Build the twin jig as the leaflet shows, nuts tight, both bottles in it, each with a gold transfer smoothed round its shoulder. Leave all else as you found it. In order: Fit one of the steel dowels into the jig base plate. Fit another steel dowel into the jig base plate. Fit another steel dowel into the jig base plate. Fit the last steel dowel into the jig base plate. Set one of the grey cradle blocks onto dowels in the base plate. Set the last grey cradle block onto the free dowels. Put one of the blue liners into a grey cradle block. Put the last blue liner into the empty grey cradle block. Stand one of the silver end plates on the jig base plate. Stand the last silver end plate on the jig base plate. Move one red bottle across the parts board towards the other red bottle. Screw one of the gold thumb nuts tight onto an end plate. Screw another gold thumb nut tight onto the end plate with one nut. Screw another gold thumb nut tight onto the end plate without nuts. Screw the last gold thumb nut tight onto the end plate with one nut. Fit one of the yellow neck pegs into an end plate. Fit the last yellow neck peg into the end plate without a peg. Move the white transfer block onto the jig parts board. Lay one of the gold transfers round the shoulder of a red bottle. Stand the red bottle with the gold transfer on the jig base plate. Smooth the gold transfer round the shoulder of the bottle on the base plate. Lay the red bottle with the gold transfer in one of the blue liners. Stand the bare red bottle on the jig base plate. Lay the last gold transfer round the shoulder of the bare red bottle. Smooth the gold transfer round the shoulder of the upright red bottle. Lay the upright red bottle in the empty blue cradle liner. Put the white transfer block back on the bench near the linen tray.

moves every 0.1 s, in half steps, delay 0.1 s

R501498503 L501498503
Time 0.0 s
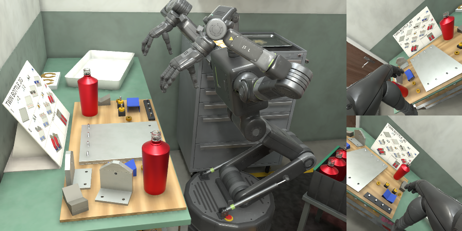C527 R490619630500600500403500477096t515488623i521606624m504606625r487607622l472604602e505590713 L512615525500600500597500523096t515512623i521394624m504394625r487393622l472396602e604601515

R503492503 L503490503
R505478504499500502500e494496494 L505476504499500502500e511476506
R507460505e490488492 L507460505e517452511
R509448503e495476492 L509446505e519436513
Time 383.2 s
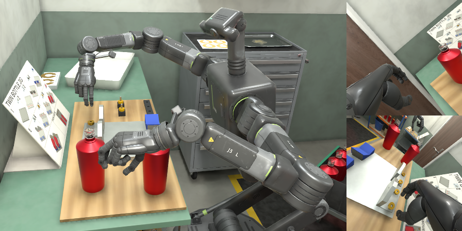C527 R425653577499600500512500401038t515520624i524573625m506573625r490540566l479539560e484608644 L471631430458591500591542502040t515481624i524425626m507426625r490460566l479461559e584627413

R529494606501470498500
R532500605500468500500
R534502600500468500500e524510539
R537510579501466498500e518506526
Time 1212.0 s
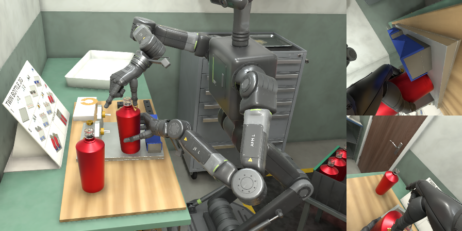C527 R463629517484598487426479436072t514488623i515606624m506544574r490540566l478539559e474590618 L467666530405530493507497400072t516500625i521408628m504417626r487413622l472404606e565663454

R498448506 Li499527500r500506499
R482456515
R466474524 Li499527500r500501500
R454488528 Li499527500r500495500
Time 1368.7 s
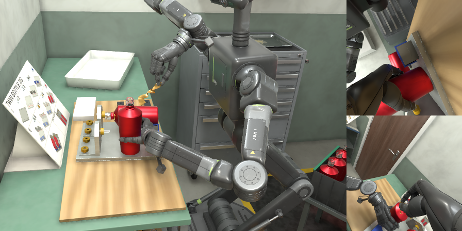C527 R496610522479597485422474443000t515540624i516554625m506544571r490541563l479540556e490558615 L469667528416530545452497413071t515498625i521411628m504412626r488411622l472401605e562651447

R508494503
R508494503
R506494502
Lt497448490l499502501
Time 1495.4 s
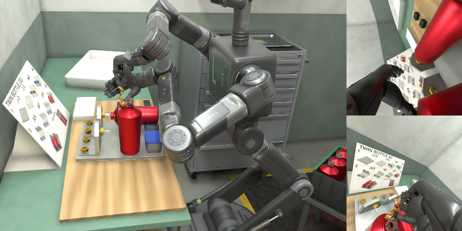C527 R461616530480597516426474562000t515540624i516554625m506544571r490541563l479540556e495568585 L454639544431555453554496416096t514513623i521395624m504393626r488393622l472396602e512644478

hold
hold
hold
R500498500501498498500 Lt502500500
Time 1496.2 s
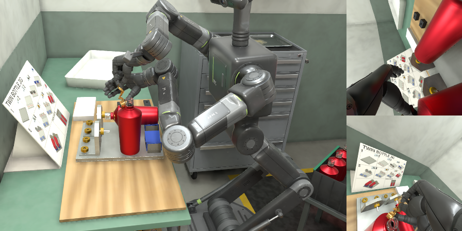C527 R461616529481597514423476559000t515540624i516554625m506544571r490541563l479540556e495568585 L454639544431555453554496416096t514512623i521395624m504393626r488393622l472396602e512643478

R499500491497490497500
R500500489497492497500
R500500489497492497500
R500502487497490497500
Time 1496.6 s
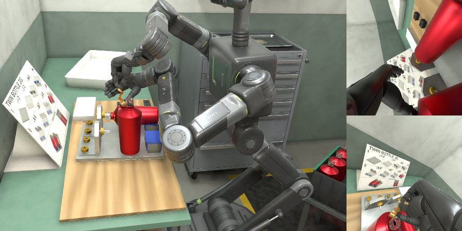C527 R460617526483598512419479555000t515540624i516554625m506544571r490541563l479540556e494569585 L454639544431555453554496416096t515512623i521395624m504393626r488393622l472396602e512643479

R498502489497488497500e489514502
R498502489497488497500e486518503
R498502489497490497500e489516502 Lt503500500
R498502487497490497500
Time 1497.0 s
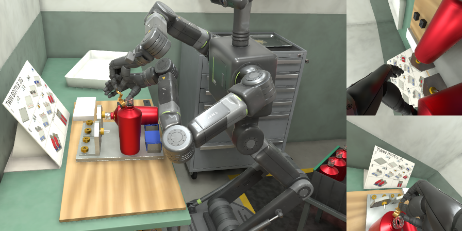C527 R460618523484598509414482548000t515540624i516554625m506544571r490541563l479540556e492572585 L454639544431555453554496416096t515512623i521395624m504393626r488393622l472396602e512643478

R500502487498490495500 Lt503499500
R500502487498488495500
R500502487495488496500 Lt503499500
R500504489497490497500 Lt503499500
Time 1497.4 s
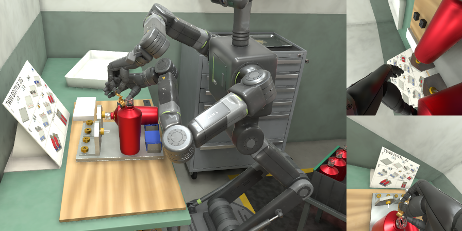C527 R459619519487599506410486542000t515540624i516554625m506544571r490541563l479540556e491573586 L454639544431555453554496416096t515511623i521395624m504393626r488393622l472396602e512643478

R501508492498490495500
R503508491498490495500 Lt503499500
R503508491498490495500 Lt503498500
R503508491498490495500
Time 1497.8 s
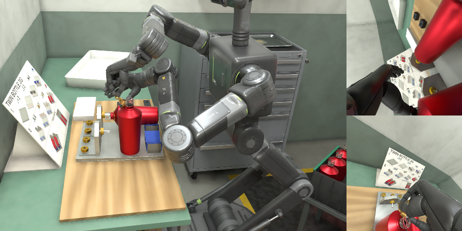C527 R459621517490599503407490535000t515540624i516554625m506544571r490541563l479540556e490574586 L454639544431555453554496416096t516509623i521395624m504393626r488393622l472396602e512643478

R503508492498490495500
R503508492498490495500 Lt502500500
R503508492498490495500
R503506492499490496500 Lt501500500
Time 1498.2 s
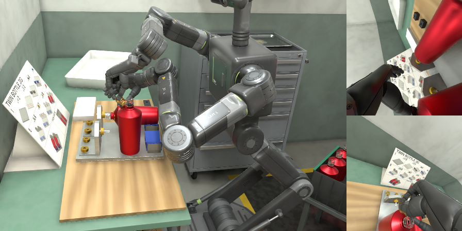C527 R460623514494600501404494528000t515540624i516554625m506544571r490541563l479540556e489576586 L454639544431555453554496416096t517508623i521395624m504393626r488393622l472396602e512643478

R503506492499492496500
R503506492499492496500
R503506492497492497500
R502504494497494497500
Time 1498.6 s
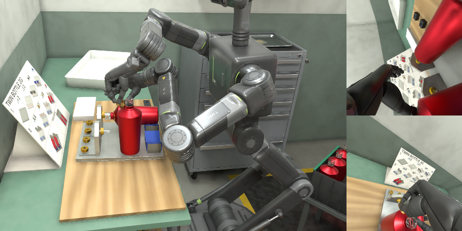C527 R460625512498600501402497522000t515540624i516554625m506544571r490541563l479540556e489578586 L454639544431555453554496416096t516508623i521395624m504393626r488393622l472396602e512643478

R501502496499494497500
R501502498 Lt501500500
R503502497499496497500 Lt500500501
R505504498499496497500
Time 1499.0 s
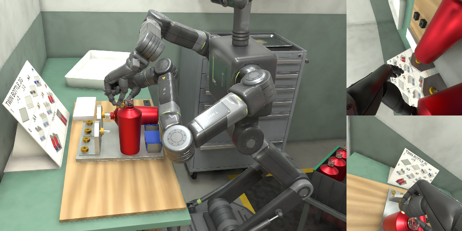C527 R460626511499600500402499518000t515540624i516554625m506544571r490541563l479540556e488579586 L454639544431555453554496416096t516508623i521395624m504393626r488393622l472396602e512643478

R505508498 Lt500501500
R505512498
R508512496 Lt500502500
R508512496 Lt499503500
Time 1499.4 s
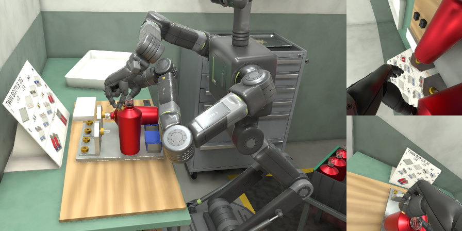C527 R461628510500600500401500517000t515540624i516554625m506544571r490541563l479540556e488580585 L454639544431555453554496416096t516508623i521395624m504393626r488393622l472396602e512643478

R510512497 Lt499503499
R510512497 Lt500503499
R508510496
R508512496 Lt501501499
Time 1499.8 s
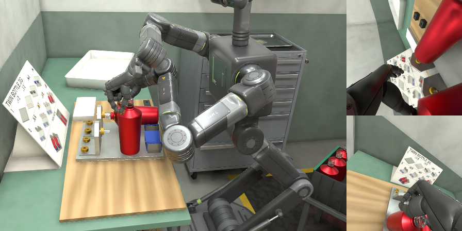C527 R463631508500600500401500517000t515540624i516554625m506544571r490541563l479540556e488581584 L454639544431555453554496416096t515511623i521395624m504393626r488393622l472396602e512643478

R508512496 Lt501500500
R508512496e498516495 Lt501499500
R507510498e495520496 Lt501498500
Lt501497500
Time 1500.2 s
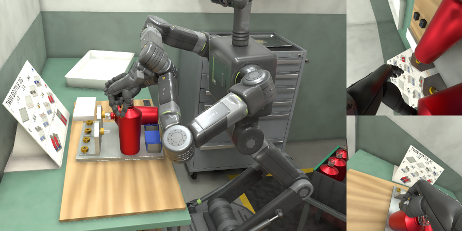C527 R464634507500600500401500517000t515540624i516554625m506544571r490541563l479540556e488584583 L454639544431555453554496416096t515510623i521395624m504393626r488393622l472396602e512643478

R504500501 Lt501499501
Lt500503501
hold
Lt500503499
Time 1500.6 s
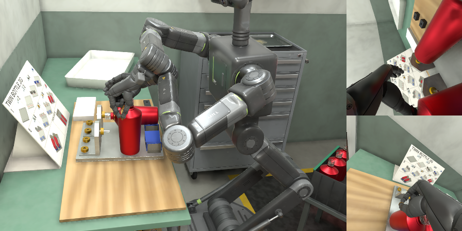C527 R464635507500600500401500517000t515540624i516554625m506544571r490541563l479540556e488585583 L454639544431555453554496416096t515510623i521395624m504393626r488393622l472396602e512643478

hold
hold
L504498501t501501500
hold
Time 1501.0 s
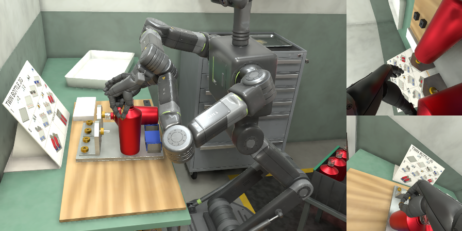C527 R464635507500600500401500517000t515540624i516554625m506544571r490541563l479540556e488585582 L454639544431555453554496416096t514512623i521395624m504393626r488393622l472396602e512643478

R501498503
hold
Lt502502499
hold
hold
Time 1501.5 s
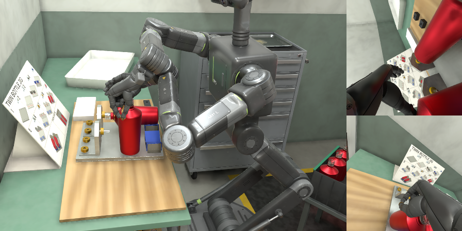C527 R464635507500600500401500517000t515540624i516554625m506544571r490541563l479540556e488585582 L455639544431555453554496416096t514512623i521395624m504393626r488393622l472396602e512643478

hold
Lt503502500
L501498503
hold
hold
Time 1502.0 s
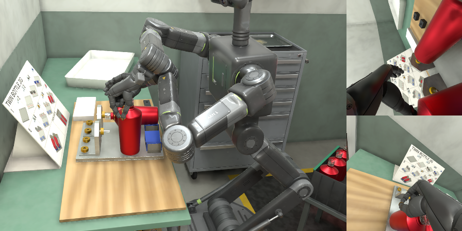C527 R464635507500600500401500517000t515540624i516554625m506544571r490541563l479540556e488585582 L455639544431555453554496416096t515513623i521395624m504393626r488393622l472396602e512643478

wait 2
R502498501 Lt503500500
R503500497499500497500
R504502495
R504504495499500496500 Lt502500500
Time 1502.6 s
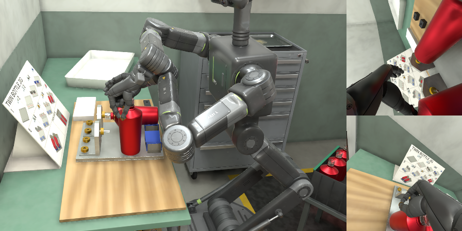C527 R464635506501600499401502517000t515540624i516554625m506544571r490541563l479540556e488585582 L455639544431555453554496416096t516513623i521395624m504393626r488393622l472396602e512643478

R503502497
R503502497499500497500
R503502497499500497500 Lt501499500
R503502497499500497500
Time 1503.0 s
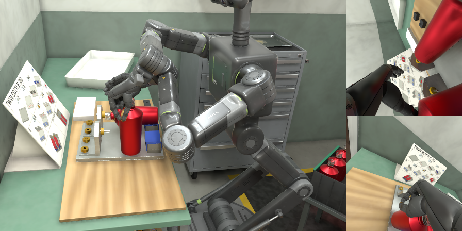C527 R465636505504600499402504517000t515540624i516554625m506544571r490541563l479540556e488586581 L455639544431555453554496416096t516513623i521395624m504393626r488393622l472396602e512643478

R507502498499500497500
R509500499499500497500 Lt499500500
R510500502499500497500
R509500503499500497500
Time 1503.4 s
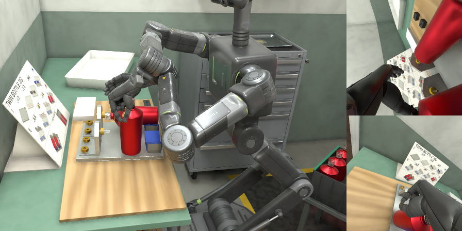C527 R466637504506600498402506517000t515540624i516554625m506544571r490541563l479540556e488587580 L455639544431555453554496416096t516512623i521395624m504393626r488393622l472396602e512643478

R509500503
R508498503501500498500
R510498502
R510500502499500497500
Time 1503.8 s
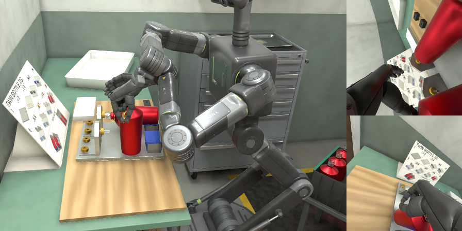C527 R468637504507600499402507517000t515540624i516554625m506544571r490541563l479540556e488587580 L455639544431555453554496416096t515512623i521395624m504393626r488393622l472396602e512643478

R509500503
R507500505499500497500
hold
R503498503
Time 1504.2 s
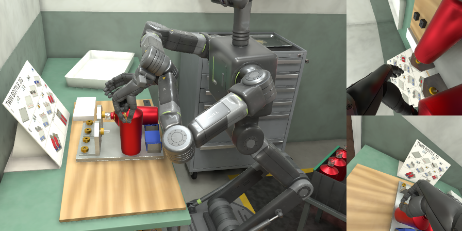C527 R469638504509600498402509517000t515540624i516554625m506544571r490541563l479540556e488588581 L455639544431555453554496416096t515512623i521395624m504393626r488393622l472396602e512643478

hold
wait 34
R505498504
R509496505
R509496505
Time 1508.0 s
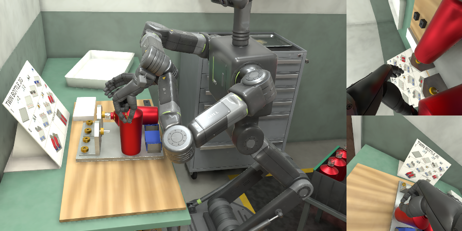C527 R470638504509600498402509517000t515540624i516554625m506544571r490541563l479540556e488588581 L455639544431555453554496416096t515512623i521395624m504393626r488393622l472396602e512643478

R509496505
hold
hold
hold
